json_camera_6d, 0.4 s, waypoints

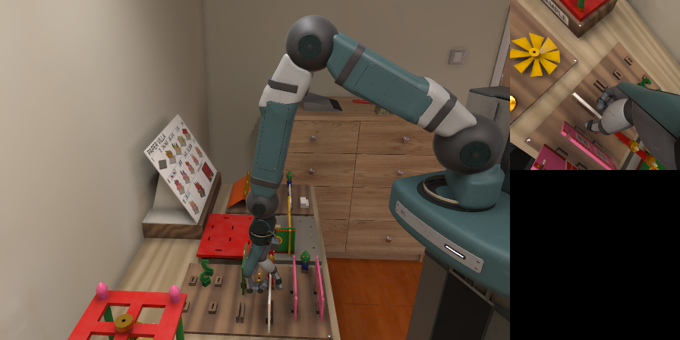R 52 292 926, 61 74 29, -79 53 30, 10, tips 16 40 125, 22 64 94, 5 66 99. Base. Camera 745, -1 -91 -42
{"arm": {"position": [0.052, 0.292, 0.926], "rotation": [-0.065, 0.416, -0.907, -0.791, 0.532, 0.301], "gripper": 0.010, "thumb": [0.016, 0.040, 0.125], "index": [0.022, 0.064, 0.094], "middle": [0.005, 0.066, 0.099]}, "base": [0.000, 0.000, 0.000]}

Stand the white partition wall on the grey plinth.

{"arm": {"position": [0.054, 0.321, 0.940], "rotation": [-0.043, 0.417, -0.908, -0.792, 0.540, 0.286], "gripper": 0.011, "thumb": [0.016, 0.040, 0.125], "index": [0.022, 0.063, 0.095], "middle": [0.005, 0.066, 0.099]}, "base": [0.000, 0.000, 0.000]}
